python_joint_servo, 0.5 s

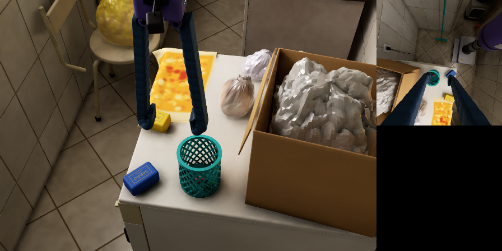R joints 53 24 103 0 53 -54, 419 -511 292, 0 0 -100, -1 100 0, 80. Torso joints 342. Camera -152 -675 966, 63 15 -76, 18 -98 -4
arm.servo_j([0.922, 0.411, 1.801, 0.001, 0.928, -0.934])
arm.gripper.move(0.080)
torso.move(0.342)

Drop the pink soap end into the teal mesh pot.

finish()
